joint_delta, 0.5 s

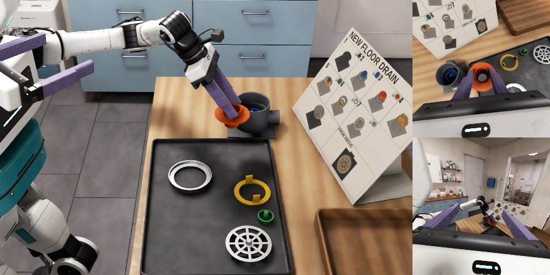R joints 78 46 -15 139 -88 64 40, 317 -38 443, 44 90 -7, 89 -44 -7, 128. L joints 78 44 -53 100 -122 96 45, 605 255 161, 57 1 -82, 3 -100 1, 47. Torso joints 300. Camera 770 -817 939, -17 76 -63, 98 22 1

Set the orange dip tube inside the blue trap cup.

L508541502412460496505490
